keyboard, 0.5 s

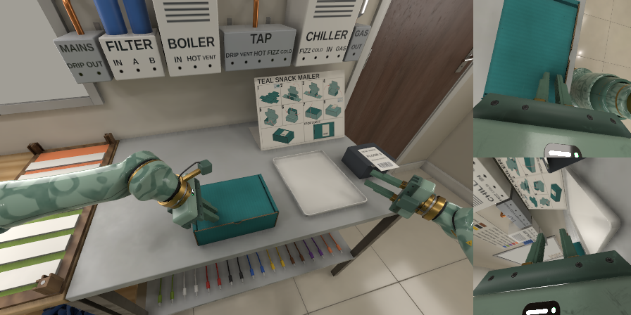R 412 431 380, -68 5 74, -5 99 -11, 30. L -62 437 264, 51 85 12, 24 0 -97, 12. Base. Head -14 42. Camera 1314, 0 67 74, 100 0 0

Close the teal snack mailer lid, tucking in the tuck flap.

R> d114 f5 w13 i6 e13 l3
